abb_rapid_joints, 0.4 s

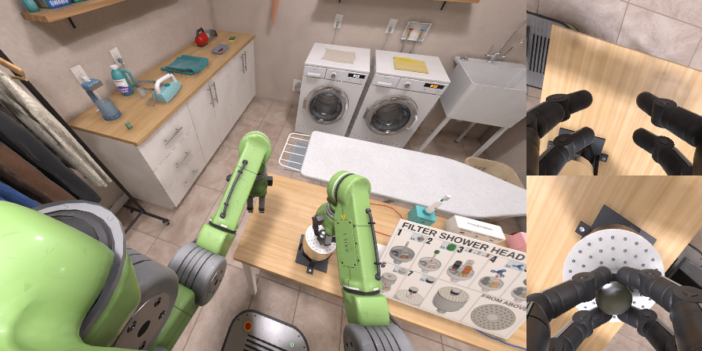R joints -19 -29 81 62 117 151 -77, 427 -76 1039, 0 0 -100, -83 -55 0, 3, tips 19 -9 145, 18 10 146, -18 9 145, -18 -9 145. L joints -5 -28 89 54 67 -156 -93, 458 164 1072, 0 0 -100, 97 26 0, 37, tips 18 26 146, 18 -27 146, -18 -25 146, -18 25 146. Torso joints 836. Base. Camera 105 24 1677, 60 20 -77, 32 -95 0
T_ROB_R: MoveAbsJ [-19.2,-29.2,80.9,62.5,117.4,151.2,-77.0], vmax, fine, tool0;
T_ROB_R: g_MoveTo 3.5;
T_ROB_R: Set_thumb [19.3,-9.4,145.5];
T_ROB_R: Set_index [18.4,10.1,145.7];
T_ROB_R: Set_middle [-18.4,9.3,145.2];
T_ROB_R: Set_ring [-18.4,-9.3,145.4];
T_ROB_L: MoveAbsJ [-5.2,-27.8,89.3,54.2,66.6,-155.7,-93.0], vmax, fine, tool0;
T_ROB_L: g_MoveTo 36.7;
T_ROB_L: Set_thumb [18.3,26.1,146.4];
T_ROB_L: Set_index [18.4,-26.6,146.4];
T_ROB_L: Set_middle [-18.4,-25.4,146.4];
T_ROB_L: Set_ring [-18.4,25.3,146.3];
Set_torso [835.8];
Set_base [0.0,0.0,0.0];

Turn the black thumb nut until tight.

T_ROB_R: MoveAbsJ [-19.2,-29.4,80.8,62.4,118.3,150.1,-20.1], vmax, fine, tool0;
T_ROB_R: g_MoveTo 0.0;
T_ROB_R: Set_thumb [18.4,1.2,140.6];
T_ROB_R: Set_index [18.4,-6.4,137.7];
T_ROB_R: Set_middle [-18.4,-5.3,138.2];
T_ROB_R: Set_ring [-18.4,5.8,138.3];
T_ROB_L: MoveAbsJ [-5.2,-27.7,88.5,54.8,66.2,-155.3,-93.4], vmax, fine, tool0;
T_ROB_L: g_MoveTo 37.0;
T_ROB_L: Set_thumb [18.2,26.2,146.4];
T_ROB_L: Set_index [18.4,-27.1,146.3];
T_ROB_L: Set_middle [-18.4,-25.6,146.1];
T_ROB_L: Set_ring [-18.4,25.5,146.0];
Set_torso [838.8];
Set_base [0.0,0.2,0.0];
